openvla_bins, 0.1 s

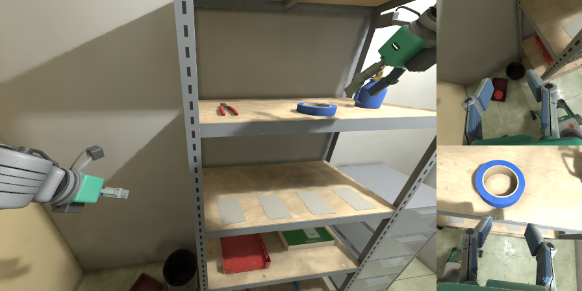R 367 -140 387, -4 44 90, 100 -2 6, 52. L -289 132 418, 7 39 92, 99 4 -10, 53. Base. Head -6 24. Camera 1483, 0 -91 -41

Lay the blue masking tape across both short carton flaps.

128 121 144 128 128 128 114 128 128 128 128 128 128 115 128 128 128 128 128
